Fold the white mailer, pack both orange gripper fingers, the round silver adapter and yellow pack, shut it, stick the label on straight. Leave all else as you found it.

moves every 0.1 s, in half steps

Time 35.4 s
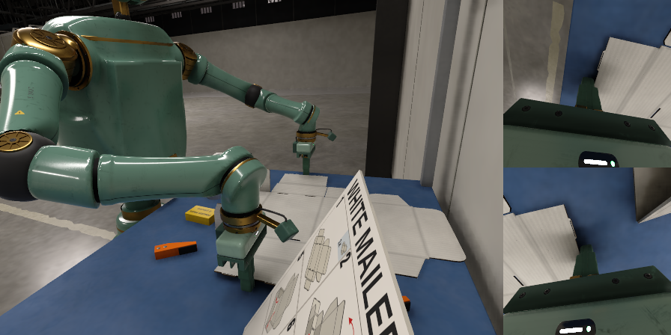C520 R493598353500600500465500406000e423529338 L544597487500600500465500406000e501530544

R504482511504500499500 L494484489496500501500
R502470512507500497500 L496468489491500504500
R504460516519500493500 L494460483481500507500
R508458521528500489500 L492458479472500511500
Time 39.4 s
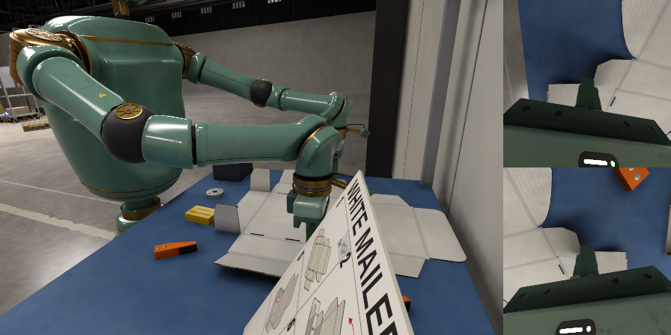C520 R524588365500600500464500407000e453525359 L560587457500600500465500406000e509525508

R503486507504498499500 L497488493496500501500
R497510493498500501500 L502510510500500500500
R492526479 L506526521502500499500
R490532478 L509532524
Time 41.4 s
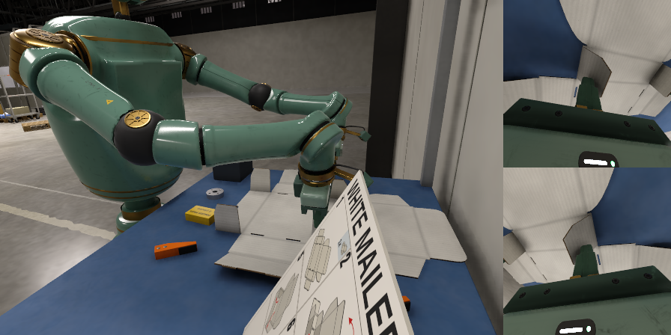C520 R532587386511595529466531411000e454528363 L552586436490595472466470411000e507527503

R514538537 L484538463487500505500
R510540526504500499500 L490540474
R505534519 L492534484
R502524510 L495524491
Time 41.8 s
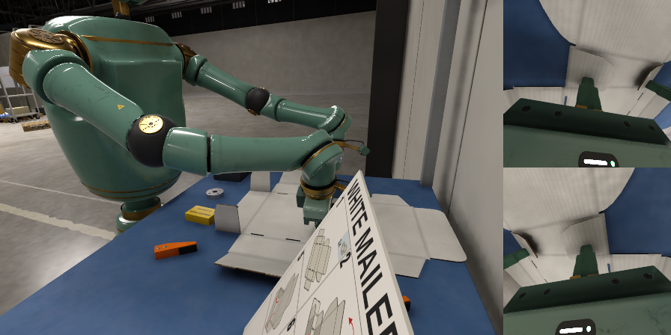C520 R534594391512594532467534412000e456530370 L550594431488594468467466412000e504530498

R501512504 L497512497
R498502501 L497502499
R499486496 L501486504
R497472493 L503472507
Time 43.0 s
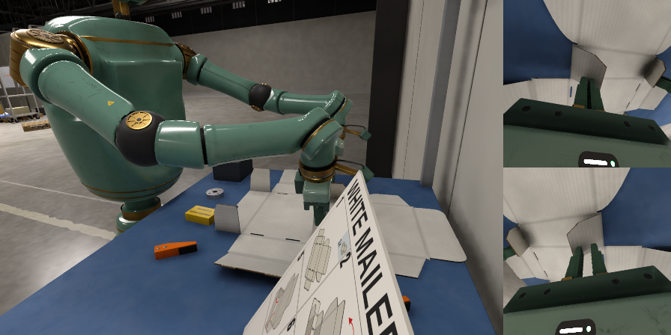C520 R532582387511595529475530408031e455528364 L551582435489595470458468415019e507528503

R461428481486464497540e482470451 L491436521497540486540
R442452499483450496540e472486455 L472462504494552483540
R425474516483438496540 L453486490488562481540
R416488526483432496530 L444500483488568479517
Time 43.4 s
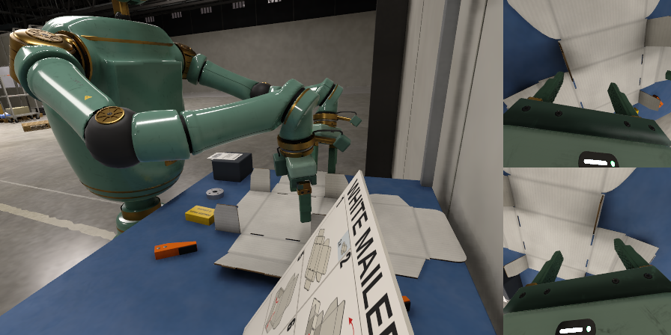C520 R520573387506598520513519403109e449525354 L544575435490594469425472441090e508527511

R414488528483430496500 L442500482488570479500
R413490529483428496500 L442500482488570479500
R413490529483428496500 L444502483486568480500
R413496529484428497500 L449512483486568480500
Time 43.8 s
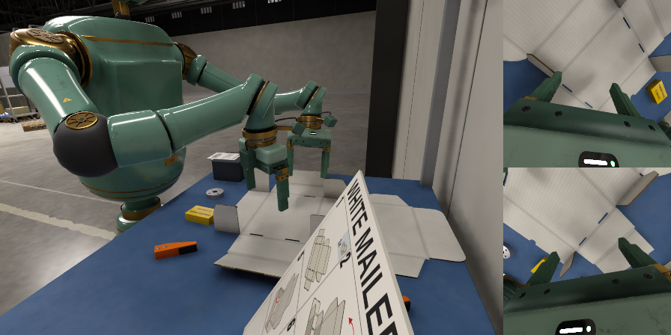C520 R502571393504599509560505420110e441526347 L533576431488593465402483488090e506532514

R415502530485428499500 L453522484486568480500
R418508531488430502500 L465540486486564480500
R423512529489434504500e486514497 L475556490487556482500
R445520523491452504500 L486560497491536486500
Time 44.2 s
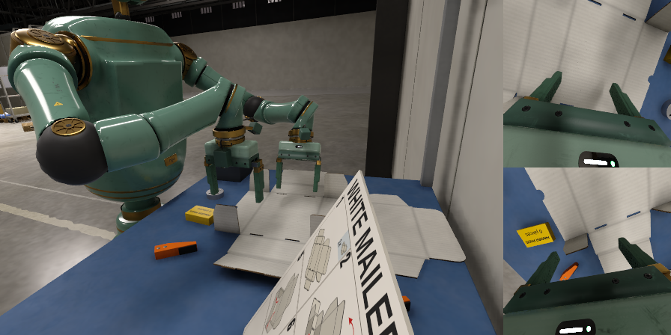C520 R485573399501600501590499457110e437527345 L526586429486592463405498532090e501539514

R468526512494472502500 L493550498495516493500
R485518506499488503500 L498528501
hold
L501500502
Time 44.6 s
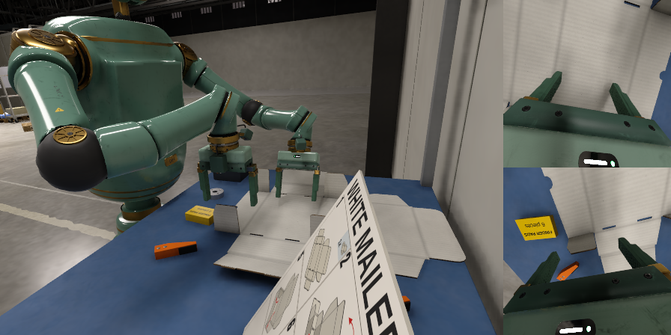C520 R483576400500600500594500465110e436530345 L526591429486591462407500536090e499542513

R498500501500500500500
hold
R498504501 L497500499
R498522501 L497512499
R497542503 L497526499
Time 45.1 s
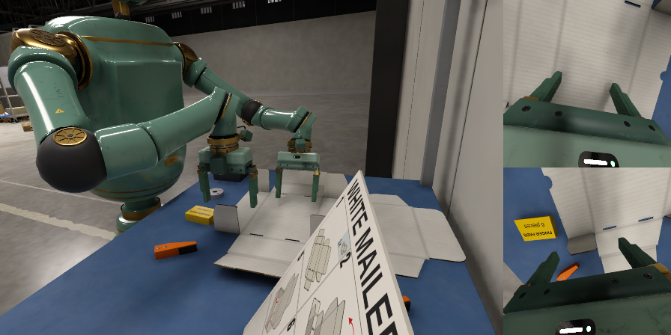C520 R483578400500600500593500465110e435531346 L526592429486591462406500535090e499542513

R499546503 L497532499
R502540499 L499530498
R507526497 L498522501
R513512495
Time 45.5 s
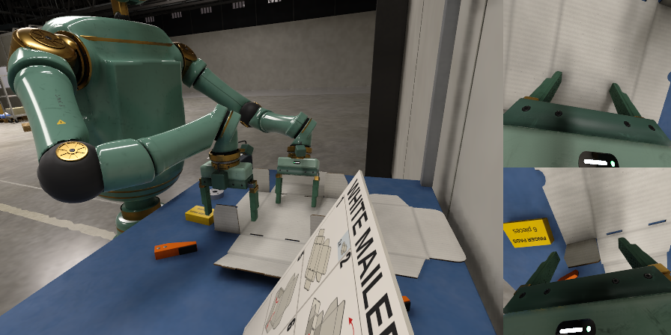C520 R483586400500600500594500465110e433536348 L526595428486591461406501535090e498544512

R522492491
R530474489
R541464484 L498522501
R554464479e528480506
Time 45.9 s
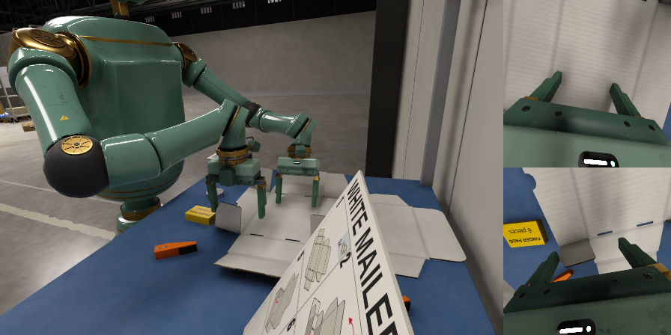C520 R488583398500600500594500465110e436533348 L526595428486591461406501535090e498544512

R561472475e528486513
R559482475
R537492484
R507500495
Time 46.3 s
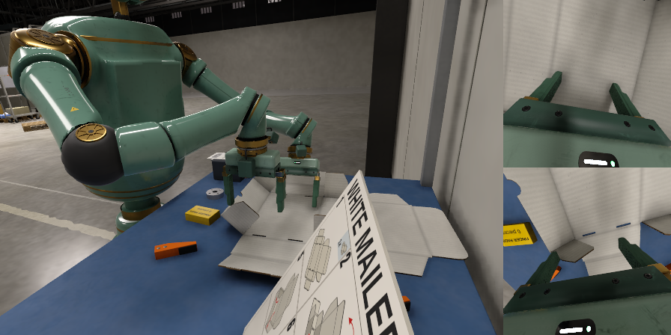C520 R497578395499600501594502465110e441530350 L526595428486591461406501534090e498544512

R473510508
R455514521
R464510546
R483502568
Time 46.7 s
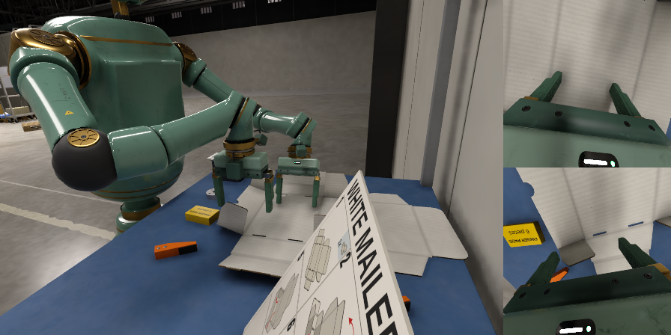C520 R491580399500600500593500464110e439532349 L526595428486591461406501534090e498544512

R495510588
R499528592e535528559
R501546583e524540564
R504558567
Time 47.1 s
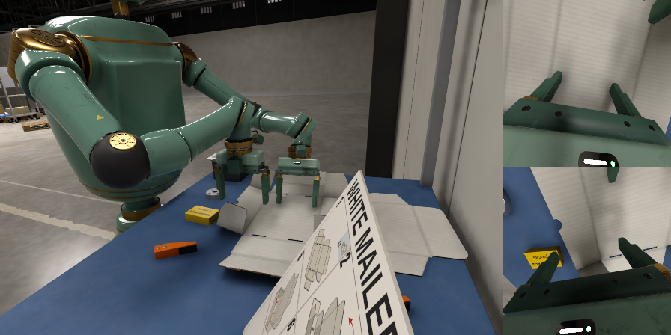C520 R490585418500600500594500465110e446537361 L526595428486591461406501534090e498544512

R505558541
R507552519
R515532501
R521514494
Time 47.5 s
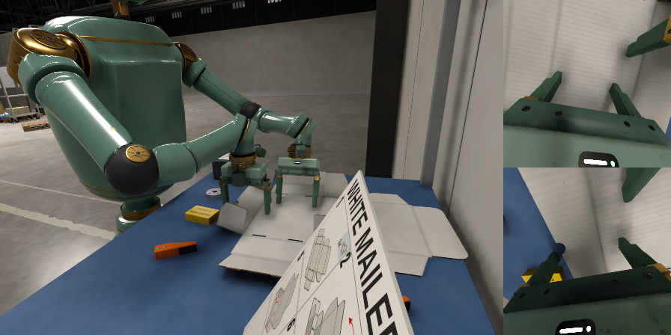C520 R492595423500600500593500464110e446543367 L526595428486591461406501534090e498544512

R522490491504498499500
R521474492507500497500
R524464489509500496500
R531462486512500493500
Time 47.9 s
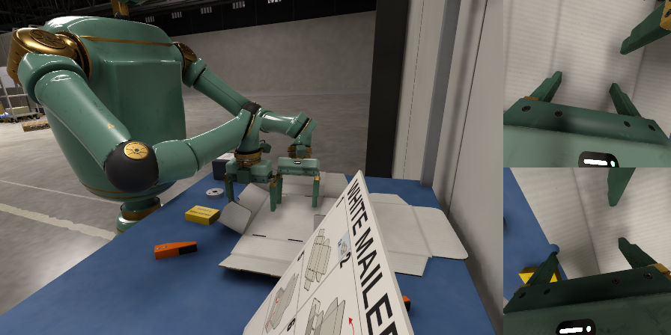C520 R495591422501600505594501465110e447541366 L526595428486591461406501534090e498544512

R540466483514500492500
R547472478512502493500
R551480476510502492500
R547496478506500493500
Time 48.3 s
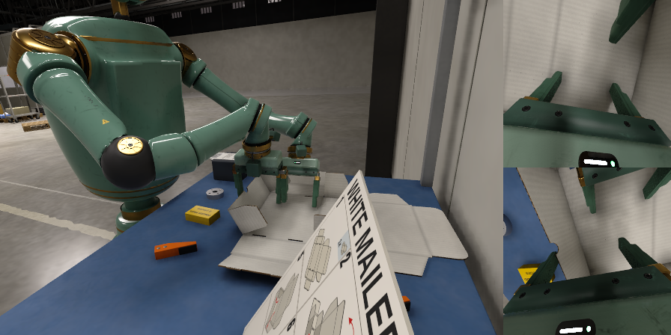C520 R503584420504599515594502465110e447538363 L526595428486591461406501534090e498544512

R534522483504500500500e499512513
R521542488503500507500
R509550495504500509500
R503544497503502507500
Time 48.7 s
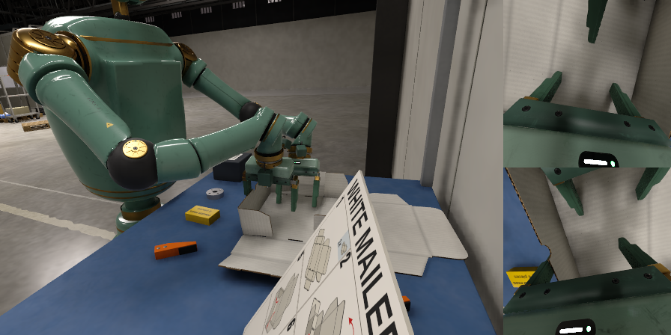C520 R508590418500598519594507466110e448540367 L526595428486591461406501534090e498544512

R501536497
R503528497
R504522499
R504518499
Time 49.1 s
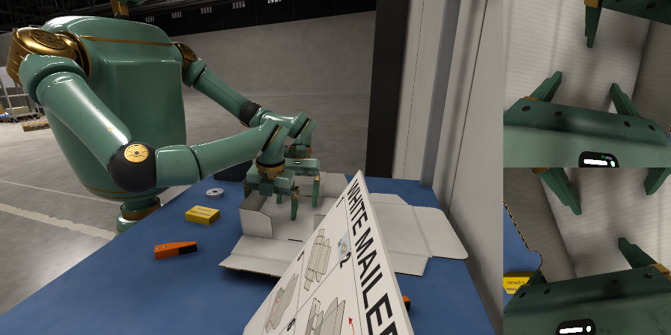C520 R507595417499598519593508465110e447542368 L526595428487591461406501534090e498544512

R504518499
hold
hold
L500488506508502499500
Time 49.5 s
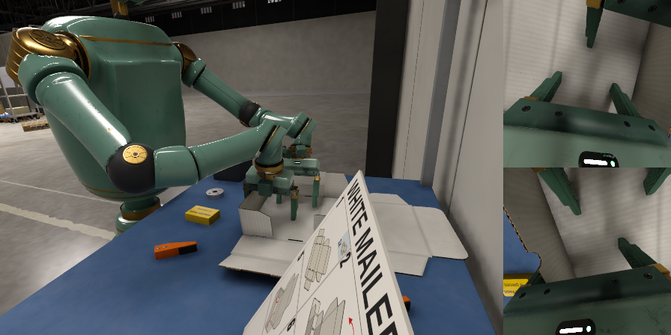C520 R507595417501598519593506464109e446543368 L526595428487591461406501534090e498544512

L509454512516500496500
L519416512519498493500
L523406515521498492500
L541426519521498488500
